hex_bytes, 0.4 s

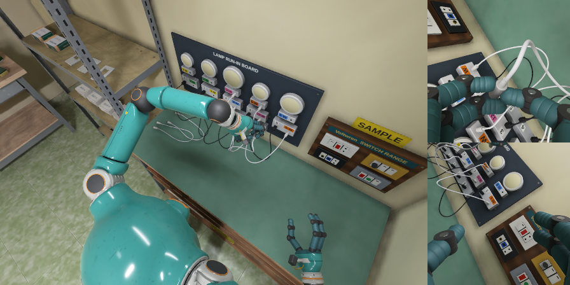R 240 765 179, 2 -7 100, 52 -85 -7, 79, tips 0 -48 146, 12 47 147, -12 48 147. L 109 685 478, 55 82 16, -81 57 -14, 0, tips 0 10 129, 12 -10 131, -12 1 128. Base. Camera 1024, -6 83 55, 100 7 0

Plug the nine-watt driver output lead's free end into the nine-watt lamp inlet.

8008008008008008005E88008008008008008008008008008A1516B77A6A9BD8F1FFF8007F37F380080D7F380081C7E7800800800
